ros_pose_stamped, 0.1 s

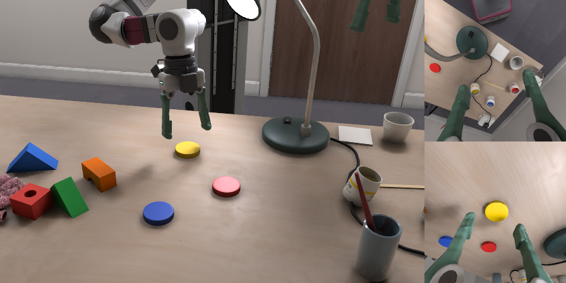R 338 -411 62, 21 -3 -98, 18 98 0, 75. L 521 -77 283, 0 0 -100, 0 100 0, 100. Camera 1047 -880 533, -68 52 -51, 60 80 2
right_pose: {position: {x: 0.3379, y: -0.4107, z: 0.0624}, orientation: {x: 0.088, y: 0.991, z: -0.008, w: 0.105}}
right_gripper: {position: 0.0750}
left_pose: {position: {x: 0.5214, y: -0.0771, z: 0.2829}, orientation: {x: -0.001, y: 1.000, z: 0.000, w: 0.000}}
left_gripper: {position: 0.1000}

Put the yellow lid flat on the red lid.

right_pose: {position: {x: 0.3380, y: -0.4107, z: 0.0541}, orientation: {x: 0.087, y: 0.991, z: -0.007, w: 0.106}}
left_pose: {position: {x: 0.5214, y: -0.0771, z: 0.2744}, orientation: {x: -0.001, y: 1.000, z: 0.000, w: 0.000}}
